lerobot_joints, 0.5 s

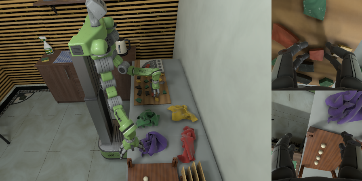R joints 68 -3 55 64 112 157 27, 244 -606 179, 0 0 -100, 96 28 0, 126, tips 18 -74 147, 18 74 147, -18 74 147, -18 -74 147. L joints -21 -12 44 65 139 120 -100, 447 57 31, 0 0 -100, 17 -98 0, 45, tips 18 31 147, 18 -31 146, -18 -31 146, -18 30 146. Torso joints 803. Base. Camera 325 -1084 1129, -4 74 -68, 100 0 -6
{"right_j1.pos": 68.4, "right_j2.pos": -2.5, "right_j3.pos": 55.3, "right_j4.pos": 63.6, "right_j5.pos": 112.4, "right_j6.pos": 156.9, "right_j7.pos": 27.4, "right_grip.pos": 100, "right_thumb_x.pos": 18.4, "right_thumb_y.pos": -73.9, "right_thumb_z.pos": 146.7, "right_index_x.pos": 18.4, "right_index_y.pos": 73.7, "right_index_z.pos": 146.7, "right_middle_x.pos": -18.4, "right_middle_y.pos": 73.7, "right_middle_z.pos": 146.7, "right_ring_x.pos": -18.4, "right_ring_y.pos": -73.7, "right_ring_z.pos": 146.7, "left_j1.pos": -20.8, "left_j2.pos": -11.9, "left_j3.pos": 43.9, "left_j4.pos": 64.9, "left_j5.pos": 139.3, "left_j6.pos": 119.9, "left_j7.pos": -100.0, "left_grip.pos": 36, "left_thumb_x.pos": 18.3, "left_thumb_y.pos": 30.5, "left_thumb_z.pos": 146.6, "left_index_x.pos": 18.4, "left_index_y.pos": -30.7, "left_index_z.pos": 146.3, "left_middle_x.pos": -18.4, "left_middle_y.pos": -30.7, "left_middle_z.pos": 146.4, "left_ring_x.pos": -18.4, "left_ring_y.pos": 30.4, "left_ring_z.pos": 146.3, "t1.pos": 803.2, "forward.pos": 0.0, "left.pos": 0.0, "turn_left.pos": 0.0}

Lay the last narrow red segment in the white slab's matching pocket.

{"right_j1.pos": 68.4, "right_j2.pos": -2.5, "right_j3.pos": 55.2, "right_j4.pos": 63.6, "right_j5.pos": 112.4, "right_j6.pos": 156.9, "right_j7.pos": 27.4, "right_grip.pos": 100, "right_thumb_x.pos": 18.4, "right_thumb_y.pos": -73.8, "right_thumb_z.pos": 146.7, "right_index_x.pos": 18.4, "right_index_y.pos": 73.6, "right_index_z.pos": 146.7, "right_middle_x.pos": -18.4, "right_middle_y.pos": 73.6, "right_middle_z.pos": 146.7, "right_ring_x.pos": -18.4, "right_ring_y.pos": -73.6, "right_ring_z.pos": 146.7, "left_j1.pos": -20.8, "left_j2.pos": -11.9, "left_j3.pos": 44.0, "left_j4.pos": 65.0, "left_j5.pos": 139.3, "left_j6.pos": 119.9, "left_j7.pos": -100.0, "left_grip.pos": 25, "left_thumb_x.pos": 18.3, "left_thumb_y.pos": 24.5, "left_thumb_z.pos": 146.5, "left_index_x.pos": 18.4, "left_index_y.pos": -24.3, "left_index_z.pos": 146.3, "left_middle_x.pos": -18.4, "left_middle_y.pos": -25.4, "left_middle_z.pos": 146.6, "left_ring_x.pos": -18.4, "left_ring_y.pos": 25.6, "left_ring_z.pos": 146.4, "t1.pos": 803.2, "forward.pos": 0.1, "left.pos": -0.1, "turn_left.pos": 0.0}
